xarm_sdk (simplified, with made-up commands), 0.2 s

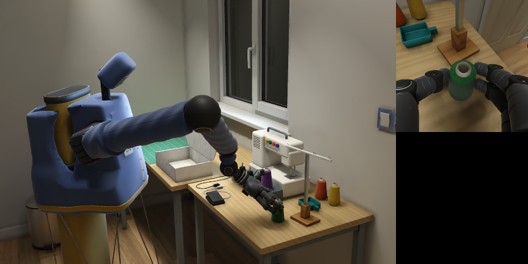R 805 -34 79, 76 8 -64, 11 -99 1, 36, tips 0 -30 177, 15 27 178, -15 31 178. Camera 834 -1647 858, -21 94 -27, 98 21 -4
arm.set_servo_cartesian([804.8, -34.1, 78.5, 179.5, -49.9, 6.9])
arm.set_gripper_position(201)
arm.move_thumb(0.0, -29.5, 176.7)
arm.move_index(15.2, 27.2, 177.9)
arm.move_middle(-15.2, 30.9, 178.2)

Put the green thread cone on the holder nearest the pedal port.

arm.set_servo_cartesian([804.7, -34.6, 84.9, 179.7, -49.8, 6.8])
arm.set_gripper_position(119)
arm.move_thumb(0.0, -19.0, 174.0)
arm.move_index(15.2, 20.7, 176.3)
arm.move_middle(-15.2, 22.2, 176.4)
